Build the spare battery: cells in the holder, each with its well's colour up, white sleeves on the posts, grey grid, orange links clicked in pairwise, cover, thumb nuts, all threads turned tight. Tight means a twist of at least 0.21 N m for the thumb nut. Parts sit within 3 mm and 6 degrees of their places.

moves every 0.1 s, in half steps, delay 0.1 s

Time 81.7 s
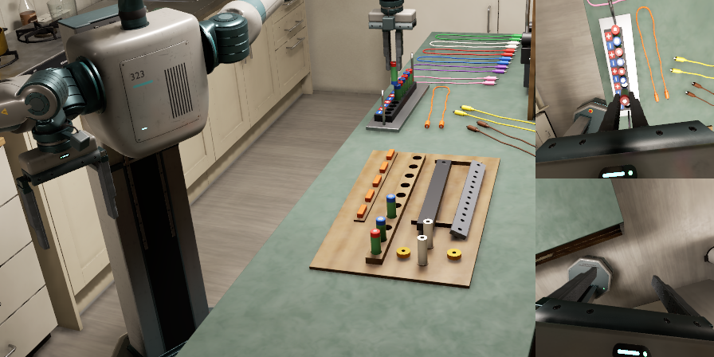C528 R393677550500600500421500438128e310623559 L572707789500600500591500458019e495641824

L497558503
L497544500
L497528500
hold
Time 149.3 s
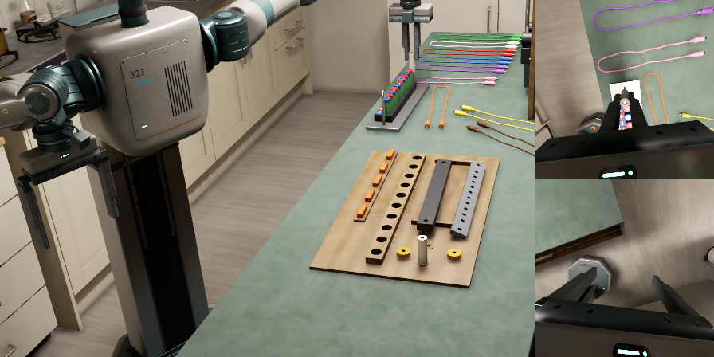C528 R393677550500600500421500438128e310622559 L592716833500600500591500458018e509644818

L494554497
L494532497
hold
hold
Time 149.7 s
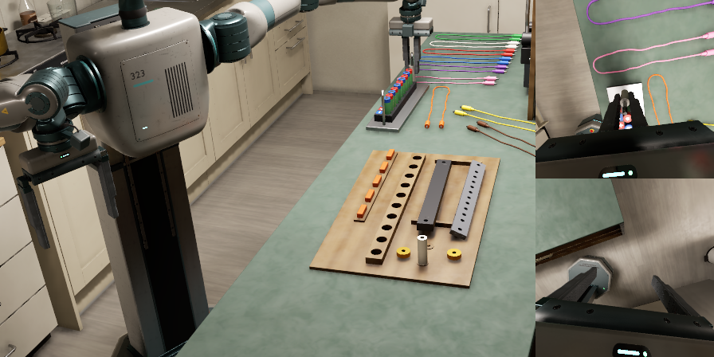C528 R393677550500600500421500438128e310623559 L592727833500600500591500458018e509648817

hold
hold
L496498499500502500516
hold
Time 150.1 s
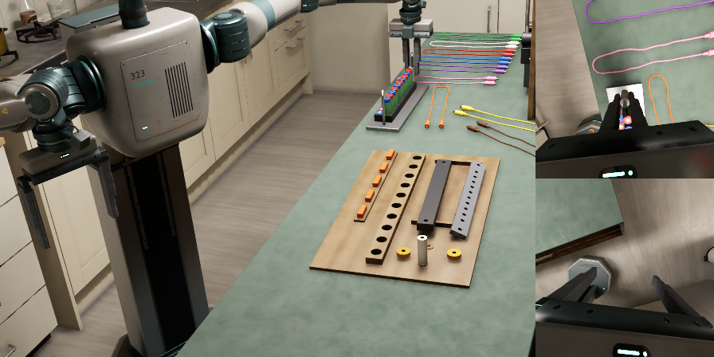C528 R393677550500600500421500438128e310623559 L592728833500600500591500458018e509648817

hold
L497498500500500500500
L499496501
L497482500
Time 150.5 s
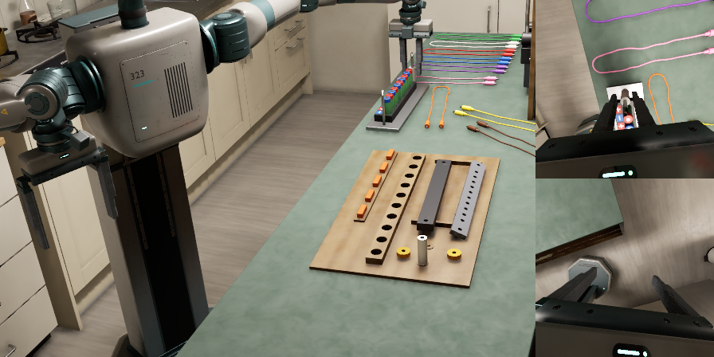C528 R393677550500600500421500438128e310623559 L592728833500600500590500457034e509648817

L497464500
L497434500
L497410500e494472503
L496394496
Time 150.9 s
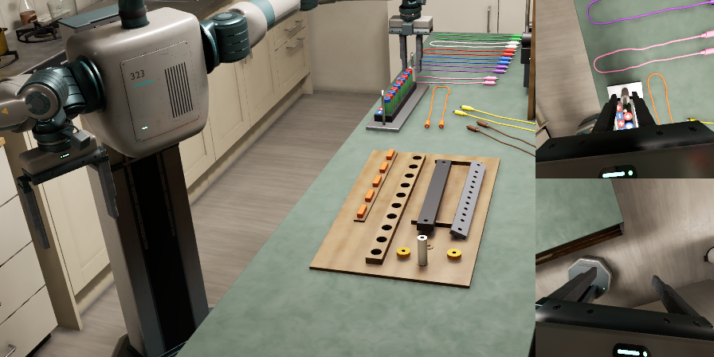C528 R393677550500600500421500438128e310623559 L592724833500600500591500458034e509646817

L495388487
L491400461
L487416430
L482442394e480484509
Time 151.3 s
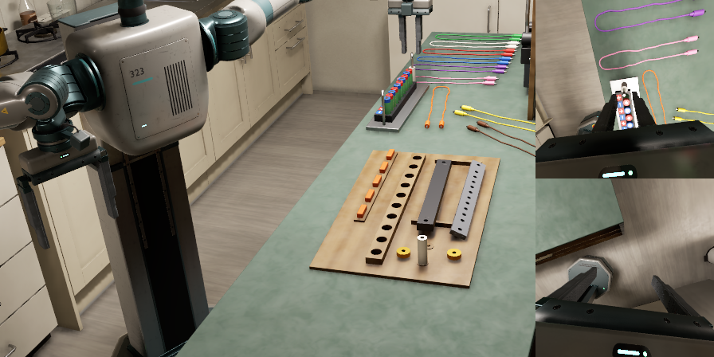C528 R393677550500600500421500438128e310622559 L592707831500600500591500458034e508640818

L477462370
L474480356
L473492349
L474498345e510502496
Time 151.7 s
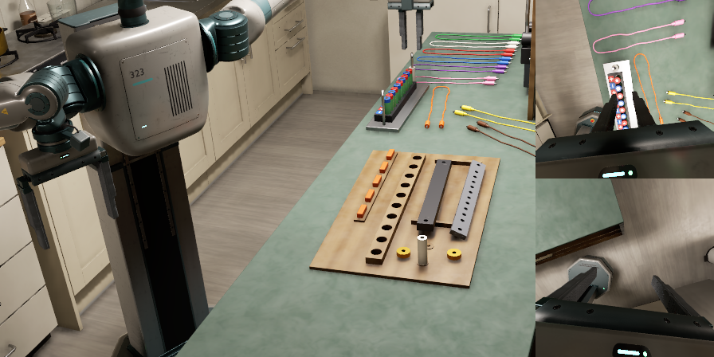C528 R393677550500600500421500438128e310622559 L589700813500600501591500458034e504638819

L473502344e520508491
L474502342
L473504344
L474504345
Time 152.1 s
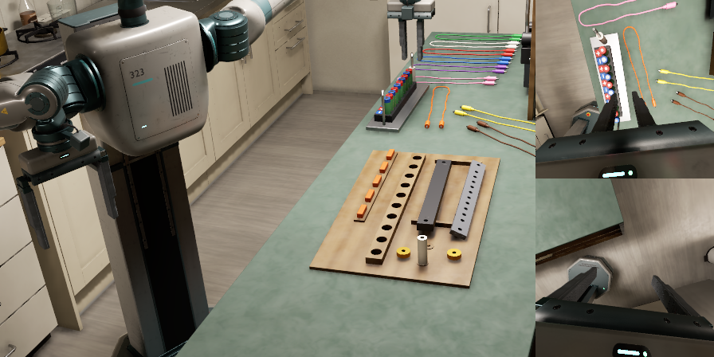C528 R393677550500600500421500438128e310622559 L586700789500600501591500458034e506638819

L474504345
L474504345e564512462
L475504344
L474502345
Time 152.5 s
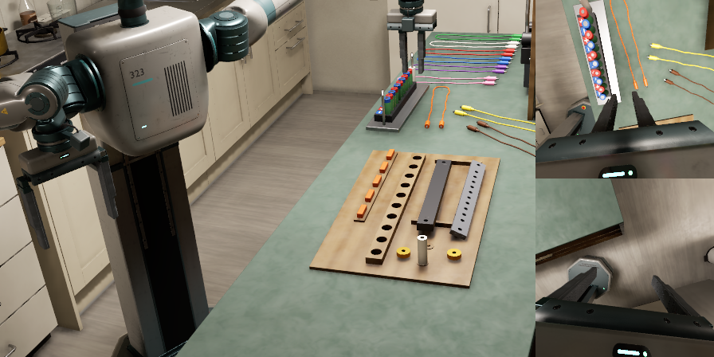C528 R393677550500600500421500438128e310622559 L582701764500600501591500458034e514638814

L474502345
L474502345
L474502345
L474502345
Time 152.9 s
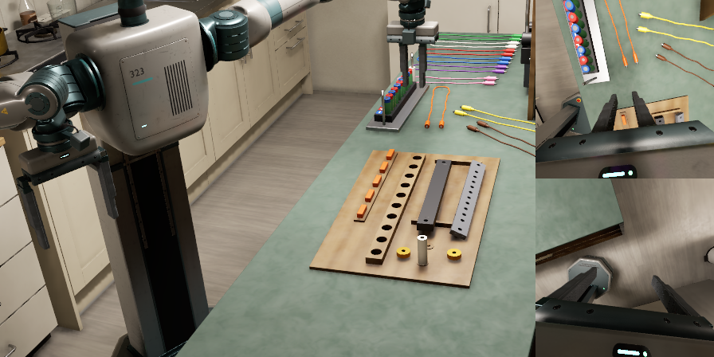C528 R393677550500600500421500438128e310622559 L578701740500600501591500458034e526640806

L474502348
L474502348
L474502348
L474504345
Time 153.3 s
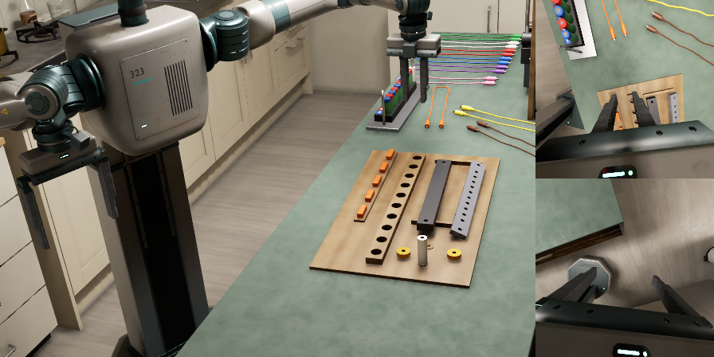C528 R393677549500600500421500438128e310622559 L575702715500600500591500458034e540642792

L474502345
L475502346
L474502348
L475502346e560518353
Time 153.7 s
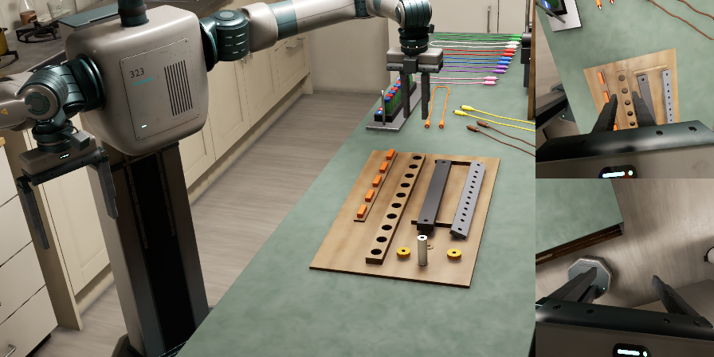C528 R393677549500600500421500438128e310622559 L571703691500600500591500458034e553646773

L475502346e552514348
L475502346e543510345
L475502346
L474502348
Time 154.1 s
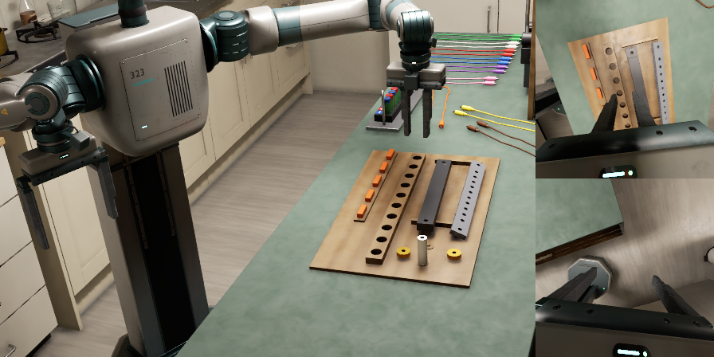C528 R393677549500600500421500438128e310623559 L568703667500600501591501458034e562649750

L474502348
L474502348
L475502346
L475502346
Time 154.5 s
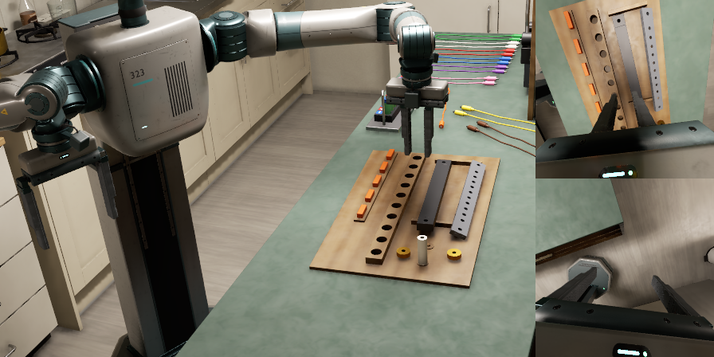C528 R393677549500600500421500438128e310623559 L564704642500600501591501458034e565651726

L475502346
L477504348
L475506349
L477514351
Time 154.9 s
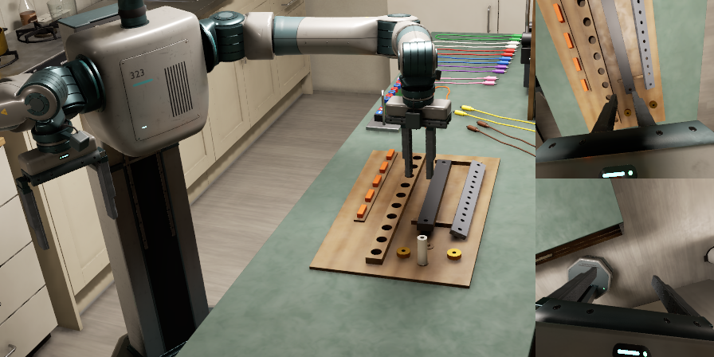C528 R393677549500600500421500438128e310623559 L561705618499600501591501458034e563651701

L477526356
L482544377
L484558404
L490560441
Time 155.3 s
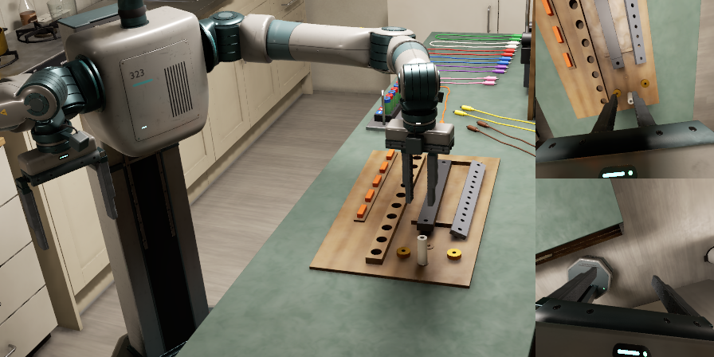C528 R393677549500600500421500438128e309623559 L557708594499600501591501458034e555652679

L496554469
L501536490
hold
hold
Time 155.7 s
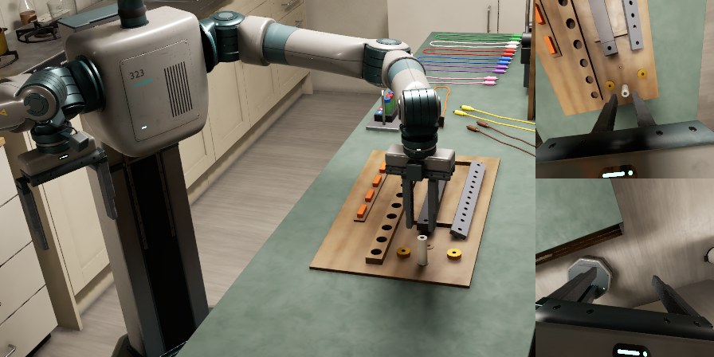C528 R393677549500600500421500438128e309623559 L556717586500600501591500458034e551656671

hold
hold
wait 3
L502498504
L503500506
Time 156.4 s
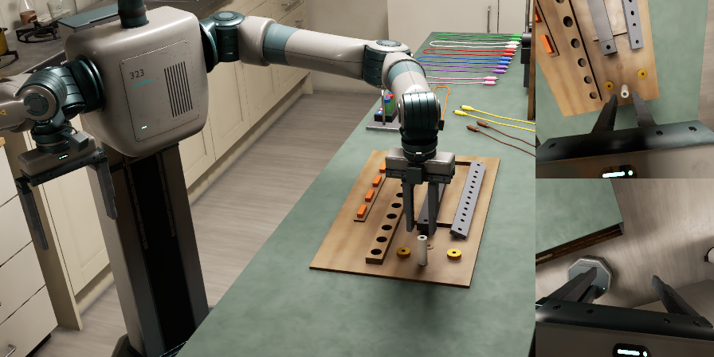C528 R393677549500600500421500438128e309623559 L556718586500600500591500458034e551656672

hold
hold
hold
L502510504
L502524504
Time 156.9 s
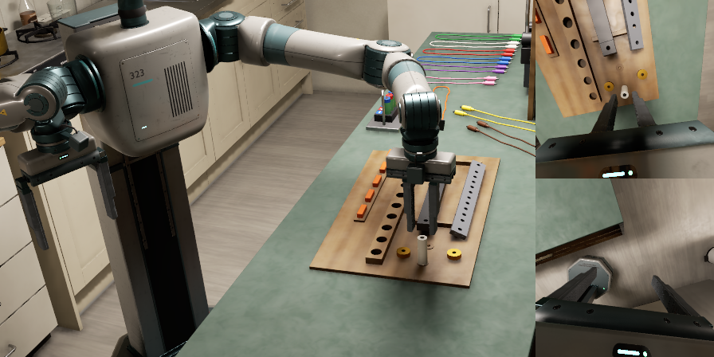C528 R393677549500600500421500438128e309623559 L556718587500600500591500458034e552656672

L502540504
L500548503
L500546503
L499538504
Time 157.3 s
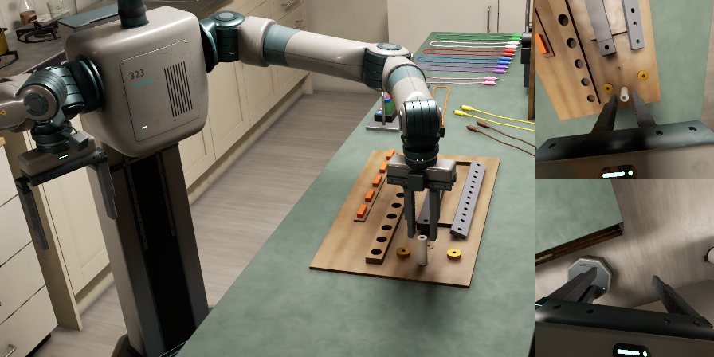C528 R393677549500600500421500438128e309623559 L557723587500600500591500458034e551659672

L500524503
hold
hold
L500500503500500500465
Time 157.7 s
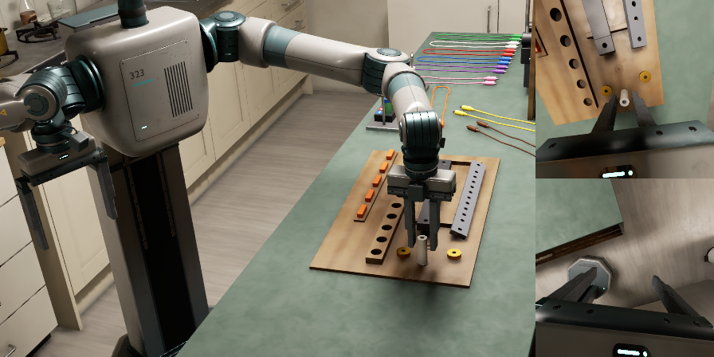C528 R393677549500600500421500438128e309623559 L557729587500600500591500458034e551662672

hold
hold
hold
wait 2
L499482504
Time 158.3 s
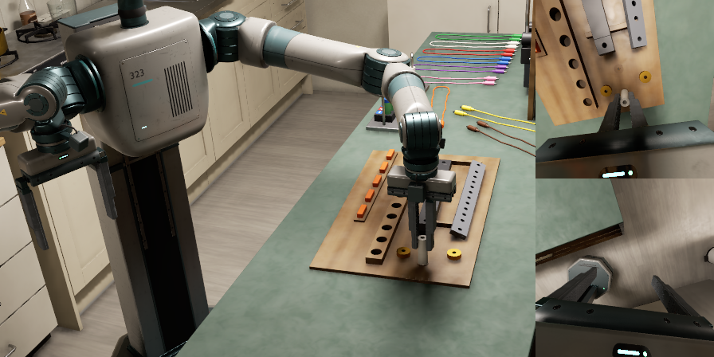C528 R393677549500600500421500438128e309623559 L557729587500600500591500458018e551662672

L499464507
L499440521
L501424542
L503418578
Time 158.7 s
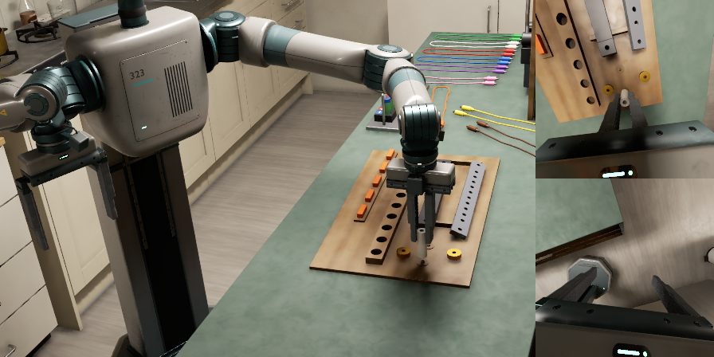C528 R393677549500600500421500438128e309623559 L556723588500600500591500457018e552660673

L504424612
L503438636
L503452650
L503464656
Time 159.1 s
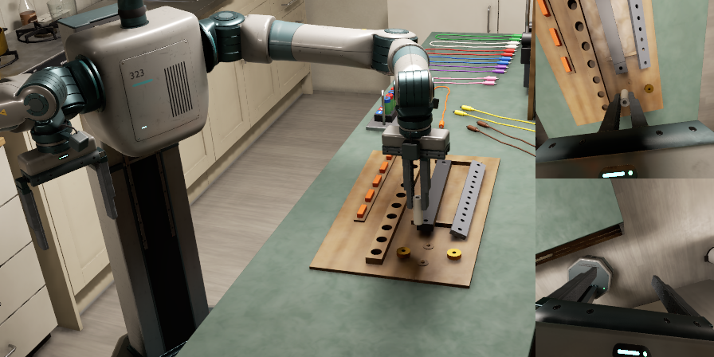C528 R393677549500600500421500438128e309623559 L557712604501600499591499458018e558655687

L503468658e532484646
L502470660
L501472661
L501472661
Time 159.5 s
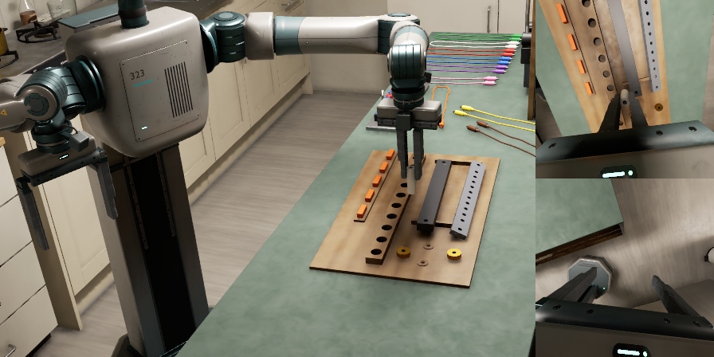C528 R393677549500600500421500438128e309623559 L558707628501600499591499458018e564652710

L502472660
L502472660
L502472660
L502472660
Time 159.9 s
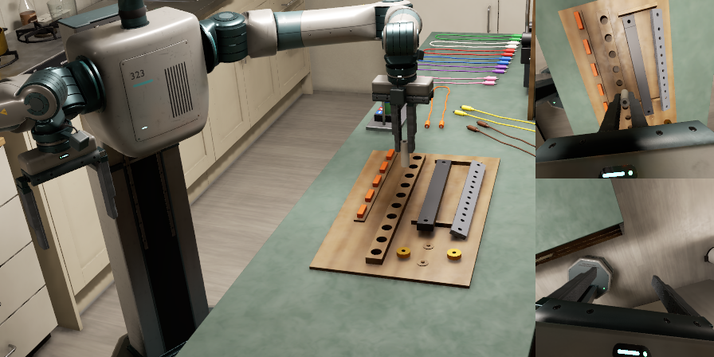C528 R393677549500600500421500438128e309623559 L558703653501600499591499458018e564650734

L502472660
L501472658
L502472657
L501472658
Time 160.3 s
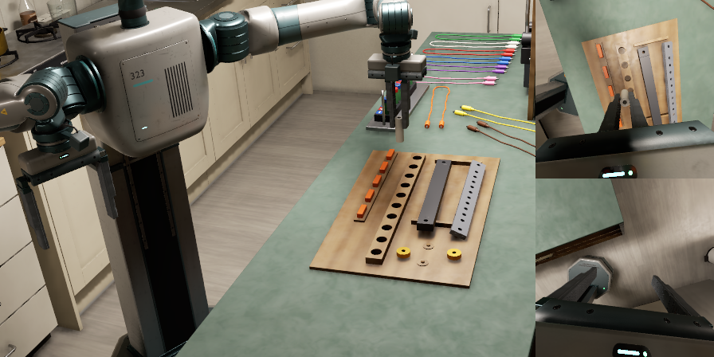C528 R393677550500600500421500438128e310623559 L559699678500600499591499458018e559648759

L502472657
L501472658
L502470657
L501470656
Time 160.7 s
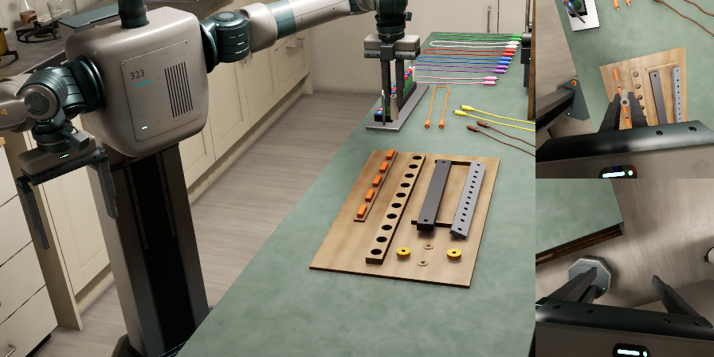C528 R393677550500600500421500438128e310623559 L559694703500600499591500458018e547644782

L501470656e396486614
L501472656e391492608
L501472656e386486599
L501476656e379460589
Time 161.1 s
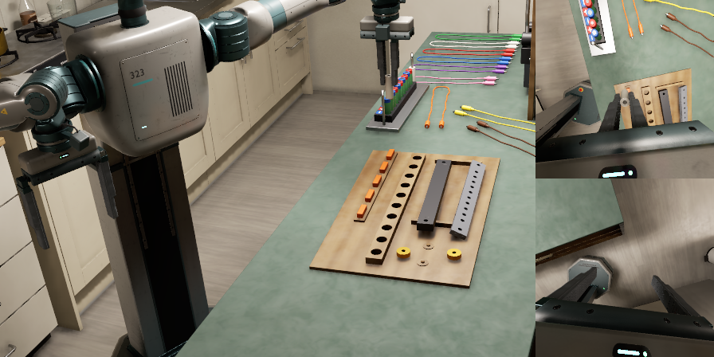C528 R393677550500600500421500438128e310623559 L560690727500600499591500457018e530641802

L501478656e374450582
L500486650
L500498641
L501520615
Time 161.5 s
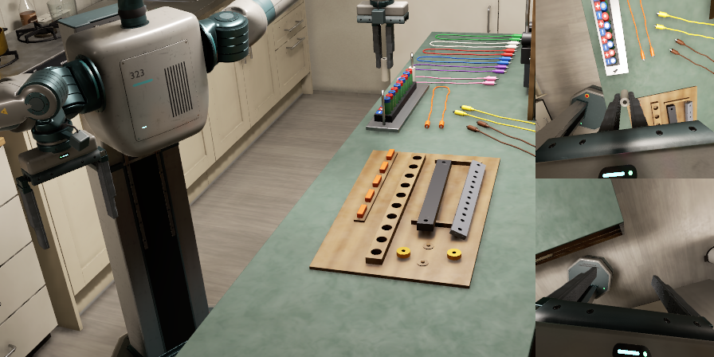C528 R393677550500600500421500438128e310623559 L560687751500600499591500458018e511636816

L499534585
L500540552
L499538527
L499526513
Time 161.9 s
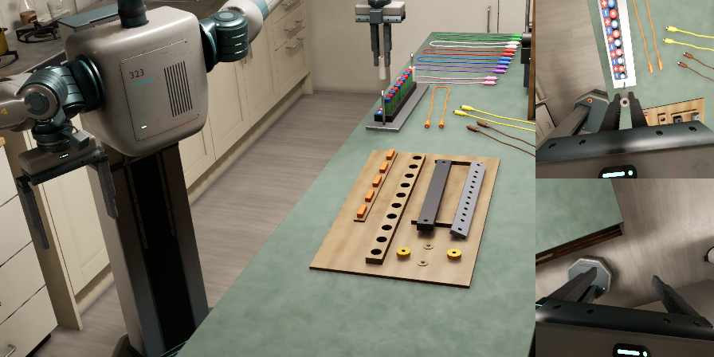C528 R393677550500600500421500438128e310623559 L560692764500600500591500458018e499634821

L497516506
hold
hold
hold
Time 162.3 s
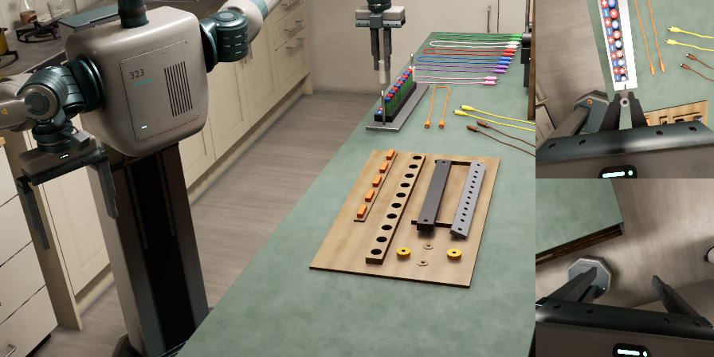C528 R393677550500600500421500438128e310623559 L560695765500600500591500458018e498635822

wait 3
L497498500
L497498497
hold
hold
L497498500
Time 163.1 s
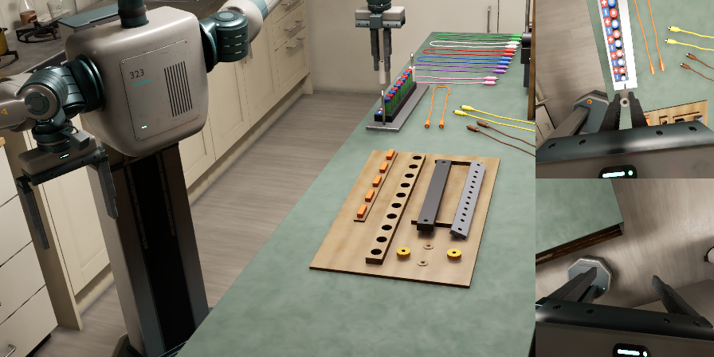C528 R393677550500600500421500438128e310623559 L560695765500600500591500458018e498635822

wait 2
L496504496
L494510492
L493514490
L494514492e507512498
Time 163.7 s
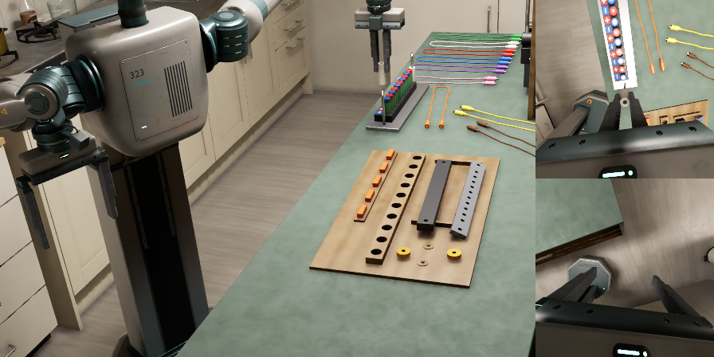C528 R393677550500600500421500438128e310623559 L560696764500600500591500458018e498635822

L497514494e503508500
L497512497e503508500
L497512500
L497508500
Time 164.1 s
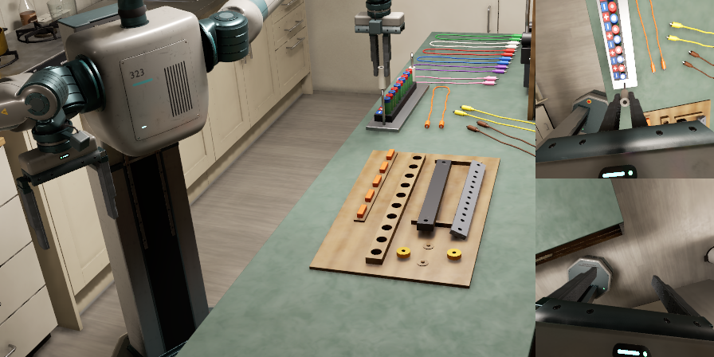C528 R393677550500600500421500438128e310623559 L560699763500600500591500458018e499636822

L497510500
L499510501
L499516501
L499522501
